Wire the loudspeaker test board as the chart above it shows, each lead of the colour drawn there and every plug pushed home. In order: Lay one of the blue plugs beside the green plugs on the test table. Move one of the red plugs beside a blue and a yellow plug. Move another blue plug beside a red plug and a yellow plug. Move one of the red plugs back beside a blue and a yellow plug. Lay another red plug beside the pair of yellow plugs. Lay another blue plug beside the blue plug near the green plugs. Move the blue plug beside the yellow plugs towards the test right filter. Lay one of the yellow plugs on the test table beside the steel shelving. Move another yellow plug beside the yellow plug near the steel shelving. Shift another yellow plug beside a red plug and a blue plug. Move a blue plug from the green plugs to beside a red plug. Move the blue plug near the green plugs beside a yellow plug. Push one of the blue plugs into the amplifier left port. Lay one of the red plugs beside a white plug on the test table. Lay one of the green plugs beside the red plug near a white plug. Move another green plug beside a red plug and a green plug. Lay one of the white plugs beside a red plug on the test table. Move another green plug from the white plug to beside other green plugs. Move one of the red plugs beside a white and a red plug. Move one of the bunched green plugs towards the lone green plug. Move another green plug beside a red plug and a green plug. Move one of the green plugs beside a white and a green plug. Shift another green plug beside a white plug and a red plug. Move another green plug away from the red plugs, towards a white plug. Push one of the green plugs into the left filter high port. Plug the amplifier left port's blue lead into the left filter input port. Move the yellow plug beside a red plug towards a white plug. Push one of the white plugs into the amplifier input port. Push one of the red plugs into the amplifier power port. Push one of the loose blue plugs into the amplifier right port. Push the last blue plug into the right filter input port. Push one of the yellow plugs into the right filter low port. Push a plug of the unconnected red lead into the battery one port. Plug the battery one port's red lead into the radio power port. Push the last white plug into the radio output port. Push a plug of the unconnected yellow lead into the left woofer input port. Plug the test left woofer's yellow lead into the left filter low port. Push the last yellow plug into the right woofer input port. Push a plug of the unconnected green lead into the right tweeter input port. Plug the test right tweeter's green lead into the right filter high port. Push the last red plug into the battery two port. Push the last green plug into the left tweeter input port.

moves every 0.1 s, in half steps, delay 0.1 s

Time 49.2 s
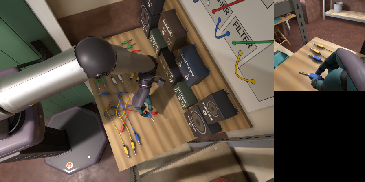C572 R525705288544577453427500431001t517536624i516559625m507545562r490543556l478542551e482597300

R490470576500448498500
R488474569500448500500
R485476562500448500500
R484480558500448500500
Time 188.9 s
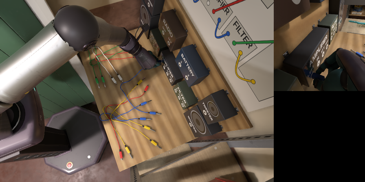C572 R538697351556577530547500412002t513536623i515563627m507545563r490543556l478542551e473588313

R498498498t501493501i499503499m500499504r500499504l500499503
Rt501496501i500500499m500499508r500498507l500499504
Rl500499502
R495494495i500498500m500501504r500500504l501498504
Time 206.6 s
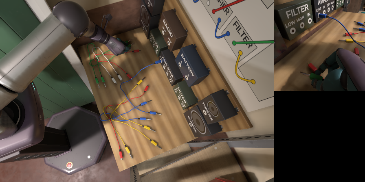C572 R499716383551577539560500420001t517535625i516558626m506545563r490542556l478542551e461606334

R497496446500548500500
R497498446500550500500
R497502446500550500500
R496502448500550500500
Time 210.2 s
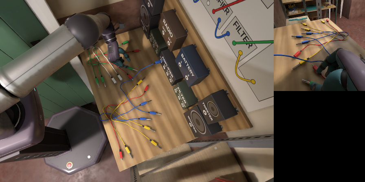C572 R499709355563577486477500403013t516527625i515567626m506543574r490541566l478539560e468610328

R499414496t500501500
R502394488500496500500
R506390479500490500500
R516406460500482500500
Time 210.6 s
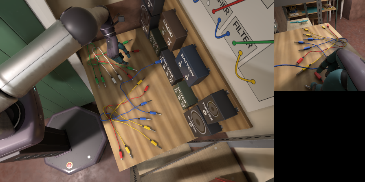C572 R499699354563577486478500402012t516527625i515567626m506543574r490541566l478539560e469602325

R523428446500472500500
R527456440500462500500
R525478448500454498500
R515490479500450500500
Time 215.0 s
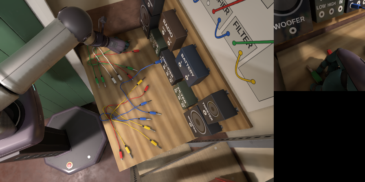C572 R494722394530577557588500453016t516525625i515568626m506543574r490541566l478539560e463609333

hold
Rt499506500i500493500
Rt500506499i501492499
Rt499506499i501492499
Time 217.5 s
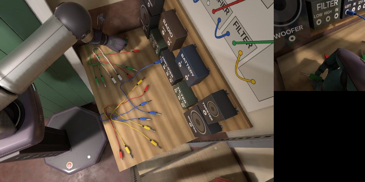C572 R494716392532576556586501449002t515533624i516557626m507545563r490543556l478542551e463604331

R501498437500544500500
R502500433500548500500
R504504429500550500500
R508506430500552500500t503511497i501488496
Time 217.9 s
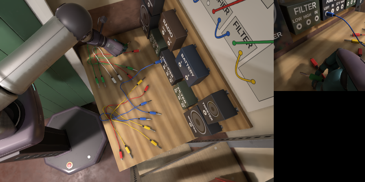C572 R495716383544576547573501431002t515533624i516557626m507545563r490543556l478542551e464605331

R510512433500550500500t503509498i501490497
R513516439500546500500
R514522450500534500500
R518526463500524500500
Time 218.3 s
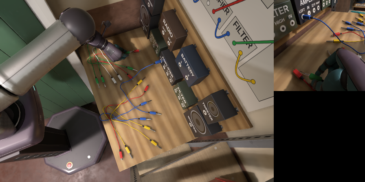C572 R497718373555576534552501415002t517533624i516557626m507545563r490543556l478542551e465608330

R517522477
R515518487t501507498i501493497
Rt500502499i500497499
Rt500499500i500501500
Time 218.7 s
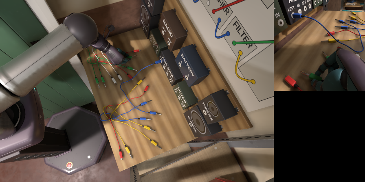C572 R500722369557576530545500411003t517533624i516557626m507545563r490543556l478542551e466612329

Rt500497500i500503500
Rt500495500i499505500
Rt499492500i499510499m500498503r500500503l500500503
Rt499496500i499507500m500497505r500499504l500499503
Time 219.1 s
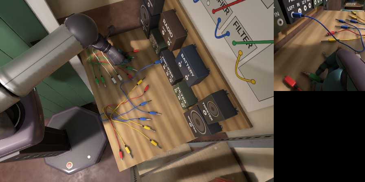C572 R500722369557576530545500411009t516529624i515561626m507545563r490543556l478542551e467612329

Rt499499500i500504500m500499507r500498507l501498506
Rt499502500m500500504r500499504l501499503
R498490498i500499500m500500503r500501503l500500503
R498480498m500500502r500500502l500500502
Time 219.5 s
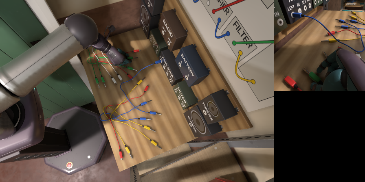C572 R500722369557576530546500411013t515527624i515567626m507543570r490541562l478540556e467612329

R495458495m500500502r500500502
R491440494m500500502
R488434491m500500502r500500501l501500501
R486440491r500499501
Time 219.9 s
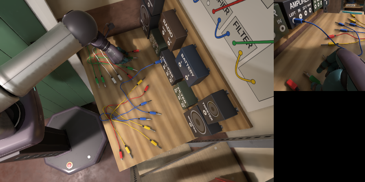C572 R500716368557576530546501411012t515527624i515567626m507542572r490541564l478540558e467608328

R489460492m499501501
R493478494m499501501r500499501l500499501
hold
R498496498m500501501
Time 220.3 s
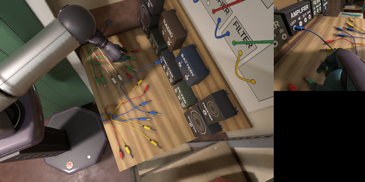C572 R498710368557576530546501411012t515527624i515567626m506543573r490540566l479539560e467602327

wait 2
R498486498
R498470498
R498440498e504460482
R499414496500502500500
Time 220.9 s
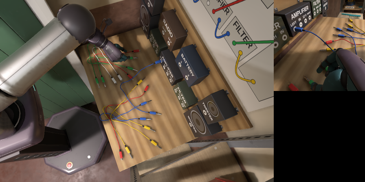C572 R498709368557576530546500411013t515527624i515567626m506544574r490540566l478539560e467600327

R498394489500504502500
R494384478498508502500
R488394459497518504500
R484408439495526505500
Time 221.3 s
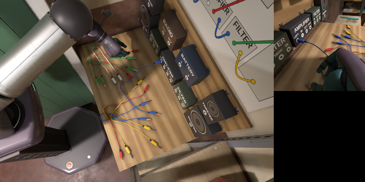C572 R498694367557577529544501410013t515527624i515567626m506544574r490540566l478539560e467589322

R478432418494536509500
R476450401492544511500t500501500i500498500
R472464390492550511500t501506499i501493499l501500499
R472472386492552509500t500505500i500494500l501500500
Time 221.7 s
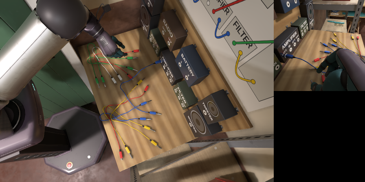C572 R495682356558580517529499404012t515528624i515566626m506544574r490540566l478539560e467579315

R478482389493552507500t500504500i500495500
R485494397491554504500t499503500i500496500
R490514420492554500500t500504500i501495500
R490538451494554499500t500504500
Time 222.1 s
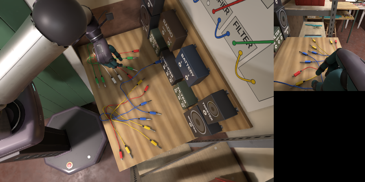C572 R492679338557582498502496400004t515533624i516560626m506544574r490540566l479539560e469575308

R484564490497554495500t500501500i500499500
R477588524498552491500t500505499i501493498m500500499r500500499l500500499
R469606549500552490500t499500500i500499500m500500501r500501500l500501500
R465614560500550488500t500504499i500496499m500500499l500500499
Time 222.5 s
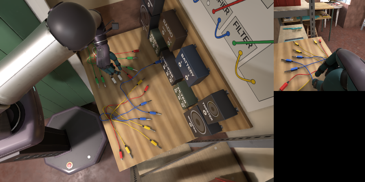C572 R490687333555581479473494404000t515536624i516555625m506544574r490540566l479539560e472585312

R465612560503546486500t500500501i499503501m500500501r500500501l500500501
R469600553505540487500
R475580540506530489500
R482556529506522493500
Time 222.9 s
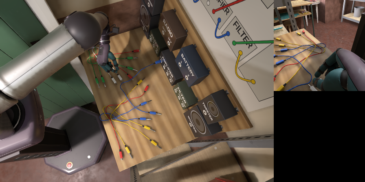C572 R485704342553577465449497414000t515538624i516555626m506544574r490540566l479539560e470605324

R489532516
hold
hold
hold
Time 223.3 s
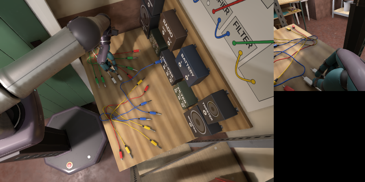C572 R482711346552576462441500419000t515538625i516556626m506544575r490540566l479539560e469613327

R498500498
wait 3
R503502495t500491500i499509500
R508508491t500495500i499505500
R515516485500502500500t500490500i499510500
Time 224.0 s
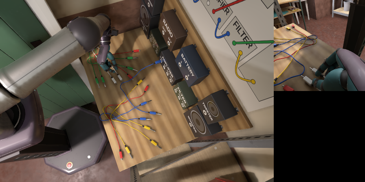C572 R482712346552577462441500419002t515534625i516559626m506544575r490540566l479539560e469613327

R518522481
R521528478
R521530480
R518530481
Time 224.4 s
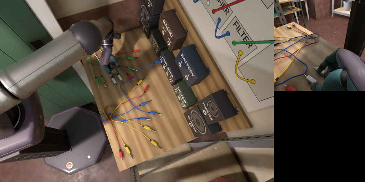C572 R485715343552577462440500420013t515527625i515567626m506544575r490540566l479539560e470615326

R515530485
R510528490
R506526493
R503520495
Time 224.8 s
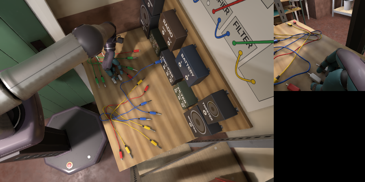C572 R488720341552577461440500420014t515527625i515567626m506544575r490540566l479539560e470619325

R501514496
hold
hold
hold
Rt499507500i500494500
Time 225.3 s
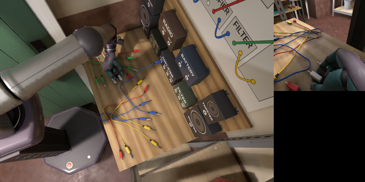C572 R488722341552576462440500420013t516527625i515567626m506544575r490540566l479539560e470621326

hold
Rt499507499i500493499
Rt499507499i501493499
Ri501494500
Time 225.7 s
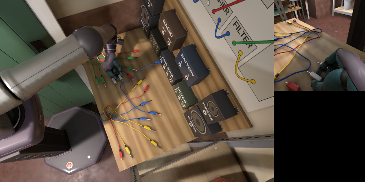C572 R488722341552576462440500420005t516533625i515561626m506544575r490540566l479539560e470621326

Rt499503499i500497499l500500499
Rt500511496i502490496m500500497r500500498l500500498
Rt501519493i503483492r500500497l501500497
R498498498t501521492i503481492m500500497r500500497
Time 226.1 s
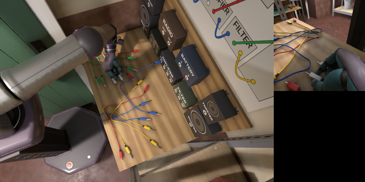C572 R488723341552576462440500420002t516534624i516558625m506544573r490540565l478539559e470621326

R498494498t500513495i502487495m500500497r500500497l501501497
R498484498t500508498i501493498m500500497r500500497
R496474499m500500497r500500497l501500498
R496466499m500500497r500500497l500500498
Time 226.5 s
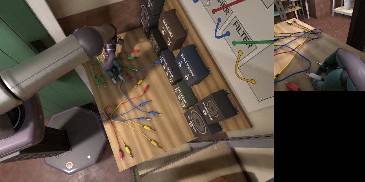C572 R488722341552577461440500420001t515535624i516558625m506544570r490540562l479540555e470621326

R496466501m500500497l500500498
R496474501m500500497r500501497l500500498
R496484499
Rt502508497m500500497r500501498l500501498
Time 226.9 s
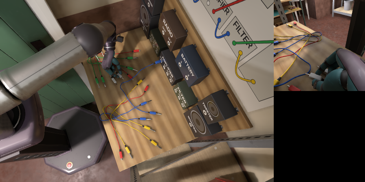C572 R488717342552577462440500420002t515535624i516559625m506544566r490540558l479540553e471617325

R498496498
hold
Rm500501498r500501499l500501499
hold
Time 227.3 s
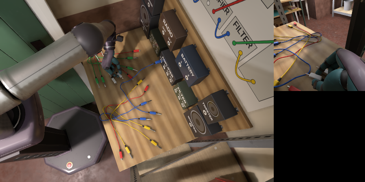C572 R487717342552577461440500420001t516535624i516559625m507544564r490541557l478541551e471616325

R500494500500498500500
R501488504500492500500r499502499
R505476513500482500500
R508462522500470498500
R510452531500462498500
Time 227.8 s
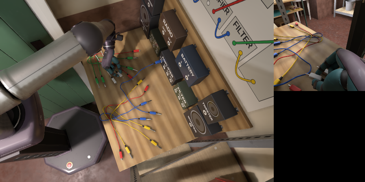C572 R488715342553577463443500418002t516535624i516559625m507545562r490543556l478541551e470615325

R513448535500454500500
R513450537500452500500
R512456539500448500500
R510460539500448500500
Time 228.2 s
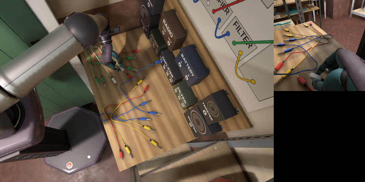C572 R490708348560576476463500407002t516535624i516559625m507545562r490543556l478542551e468607327

R510464539500448500500
R508468538500448500500
R508472538500448500500
R508474538500448498500
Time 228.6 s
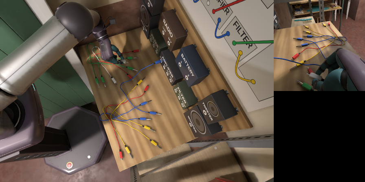C572 R492703356564577493490500401002t516535624i516559625m507545562r490543556l478542551e465600328

R507478536500448500500
R507480536500448500500
R505484536500448500500
R505486536500448500500e498474491
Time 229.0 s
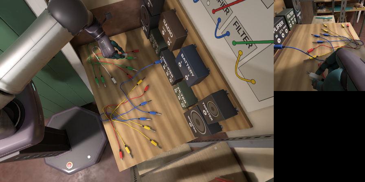C572 R493699362564576509514500401002t516535624i516559625m507545562r490543556l478542551e463594329

R505490534500448500500
R505492534500450500500
R506496532500448500500
R506498532502448500500
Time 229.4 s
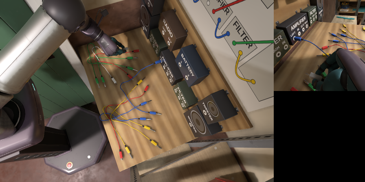C572 R494698369558577528544500410002t516535624i516559625m507545562r490543556l478542551e463590327

R506500532502448500500
R504502531502448500500t502507498
R504504531500448500500
R505512534500448500500t502508498i502490497
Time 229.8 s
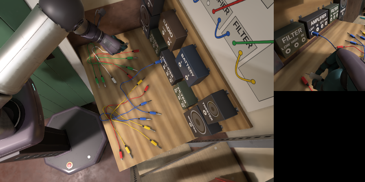C572 R495698375547577543567500426002t516535624i516559625m507545562r490543556l478542551e463587326

R508520538500450500500t501511497i502488496
R511536547500456500500t501513496i502486495
R514556560500464500500t501515495i502485494
R517576565500476500500t502517494i503483493
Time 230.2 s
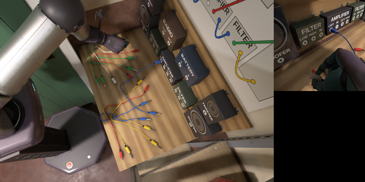C572 R496701382534577554584500446002t516535624i516558625m507545562r490543556l478542551e464587324

R520592563t503519493i504481492
R520592553502494498500
R521582539i503480492
R517560526i500479491
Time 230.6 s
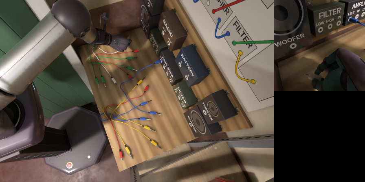C572 R499714392528577557590500456001t516536624i520558625m507545562r490543556l478542551e464600329

R513540515
R509522508500500500500t502510497i497488495
Rt501500500i500501500
Rt501498500i501503500
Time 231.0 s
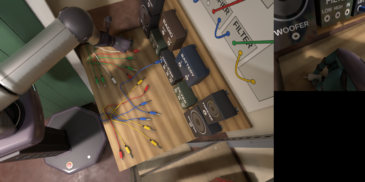C572 R501722396528576558590500456001t515536624i521557625m507545562r490543556l478542551e464609332

Rt501496500i501504500
Rt501494500i500506500m500499503r500499502l500499501
Rt500494500i497506500m500499506r501496504l501498505
Ri496504500r500499505l500499504
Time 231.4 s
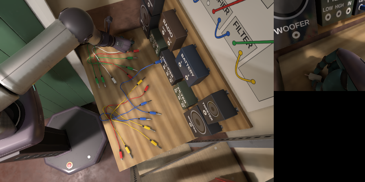C572 R501723396528576558590500456007t516531624i521562626m507545563r490543556l478541551e464609332

Rm500500506r500499503l501498504
R500494498i497501500m500500506r500501504l501499504
R500486498m500499505l501499504
R499468494i498500500r500501503l500501503
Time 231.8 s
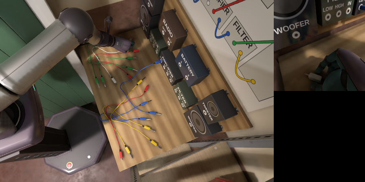C572 R501723396528576558590500456013t515527624i517566626m507544571r490541561l479539556e464609332

R496446489r500500502l500500501
R493434486m500500501l500500501
R491434484r500499501
R492450488r500499501
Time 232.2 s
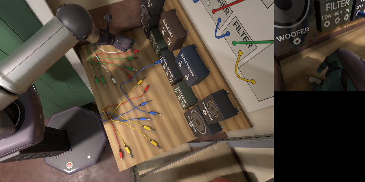C572 R501716395528576558590500456012t515527624i515566626m507543574r490541565l479539559e464603331

R496470491
hold
R499494496
hold
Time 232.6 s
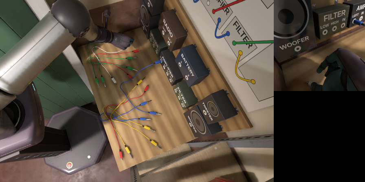C572 R500710394528577558590500456012t515527624i515566626m507543574r490540566l479539560e464598329

hold
hold
R497492487500496500500t500502500i500496499
R491484474500492500500t500506499i501492498m500500497r500500498l500501498
R484472448500486500500t499500500i500501500m499500500r500500501l501500500
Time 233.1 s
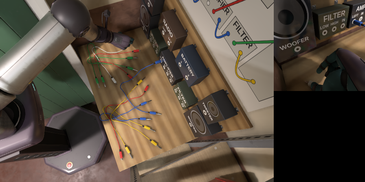C572 R500710393528576558590500457011t516528624i515564625m507543574r490540566l479539560e464597329

R477460424500480500500i500503501r500500501
R472448400502472500500m500500502l500500501
R465440381502468500500
R462434370500464500500
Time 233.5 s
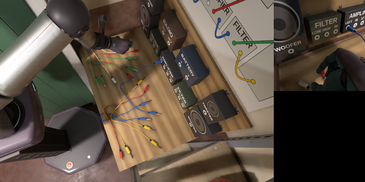C572 R497704382521576561594500467011t515528624i516565626m506543574r490540566l479539560e466589323

R459432365500462500500e521412388
R456432366500462502500e517416379
R454434368500462502500
R446444375500462502500
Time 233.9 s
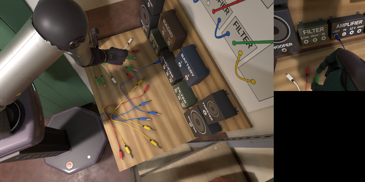C572 R491695364511576564599500484012t515528624i516566626m506543574r490540566l478539560e470575307

R437458381500460500500
R427486389502460500500
R423514396502460500500
R428548403502462500500
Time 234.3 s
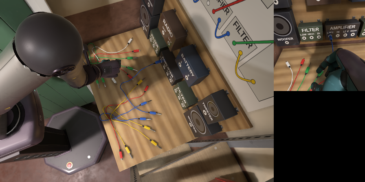C572 R481688344496577564600500507012t515528624i516566626m506543574r490540566l478539560e471566289

R437572407502462502500
R448584414502464500500
R457584422502468500500
R468568438500474500500
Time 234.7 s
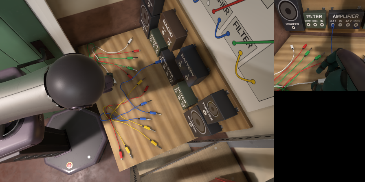C572 R471698329483576562596500526012t515528624i516566626m506543574r490540566l478539560e480577277

R476550456500482500500
R487528475
R493514486
hold
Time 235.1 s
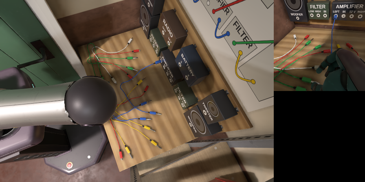C572 R467706323477576560593500536012t515528624i516566626m506543574r490540566l478539560e484587270

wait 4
R498500500
hold
R498500502
hold
hold
